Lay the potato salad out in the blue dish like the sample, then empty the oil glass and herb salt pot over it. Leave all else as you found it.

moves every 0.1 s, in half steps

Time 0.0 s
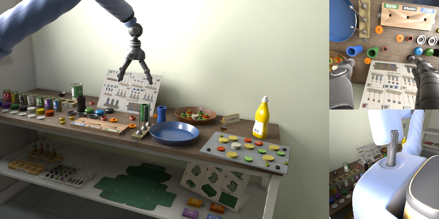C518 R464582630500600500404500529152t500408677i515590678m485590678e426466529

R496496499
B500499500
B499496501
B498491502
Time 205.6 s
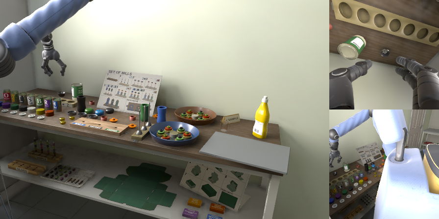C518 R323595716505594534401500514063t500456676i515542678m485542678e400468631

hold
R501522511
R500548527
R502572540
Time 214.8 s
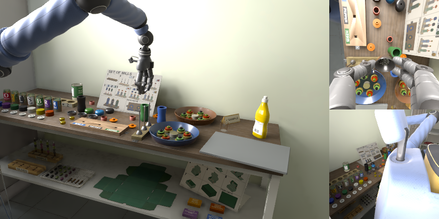C518 R479588606496599515538488592042t500468677i515532678m485533678e439481493

R586502429496526505500
R585510430496526505500
R584522432496528505500
R579542437498532508500
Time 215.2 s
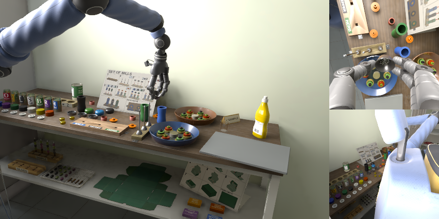C518 R497591591494599514556492582042t500468677i515532678m485533678e438483490

R570556445498532508500
R556570457496530507500
R539574468496528505500
R523572482497524503500
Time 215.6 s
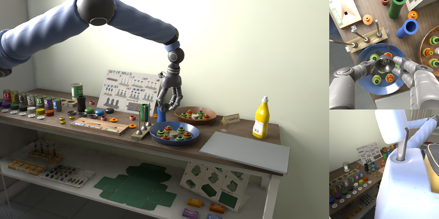C518 R510606581490599514573498568042t500468677i515532678m485533678e443491491

R512564489497520503500
R501552496497514501500
R500540500499510502500
R498520499
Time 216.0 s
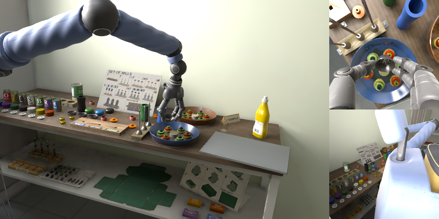C518 R512618579489598514581500559042t500468677i515532678m485533678e446499491

hold
R497496501
hold
hold
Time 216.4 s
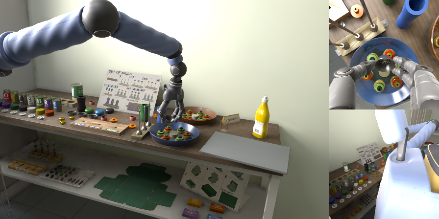C518 R512619579489598514581500559042t500468677i515532678m485533678e446499491

hold
hold
R499498504
hold
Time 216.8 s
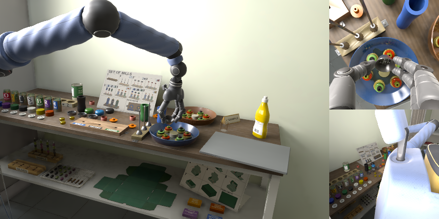C518 R512619579489598514581500559042t500468677i515532678m485533678e446499491

R497498503
hold
R497496501
R498496499504500501500
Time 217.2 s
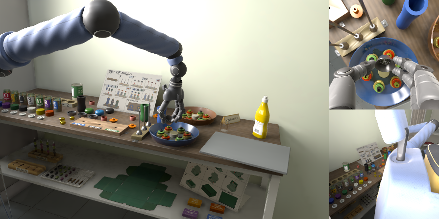C518 R512619580489598514581500559042t500468677i515532678m485533678e447499491

R501496496510500507500
R505496491519500512500
R508496488526502519500
R509498486531500522500
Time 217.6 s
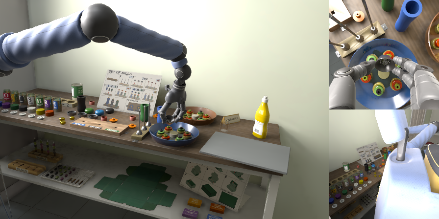C518 R513619578481595526581500558042t500468677i515532678m485533678e446504486

R508500488533500523500
R506500487533500523500
R505500491533500523500
R504502493531500522500
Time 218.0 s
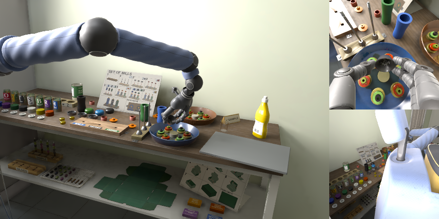C518 R514619576466582547581500559042t500468677i515532678m485533678e447515480

R504504493531500522500
R504502493531500522500
R504500493533500523500
R502500492533500523500
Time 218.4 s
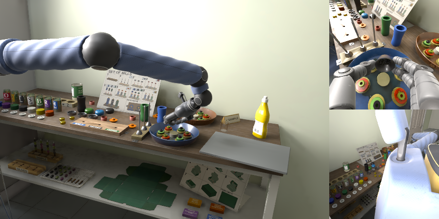C518 R515620575454562564581500559042t500468677i515532678m485533678e449526480

R502502492531500522500
R502502494529500522500
R504500495526500519500
R501500496522500517500
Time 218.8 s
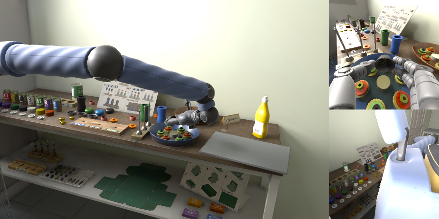C518 R517620573447540575581500558042t500468677i515532678m485533678e451535483

R501500496522500515500
R499502496520500515500
R501502496520500515500
R501500498520500515500
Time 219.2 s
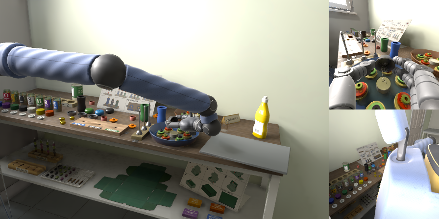C518 R517620572443522579581500558042t500468677i515532678m485533678e453543486

R501500498522500515500
R499498496520500515500
R499494496517500514500e504550514
R498492499512500510500
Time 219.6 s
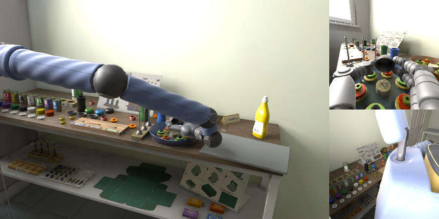C518 R518620572442504581581500558042t500468677i515532678m485533678e454552488

R498494499507500504500
hold
R496498501
hold
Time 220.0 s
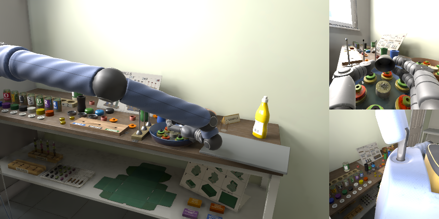C518 R518619571441500581581500559042t500468677i515532678m485533678e454554488

hold
hold
hold
hold
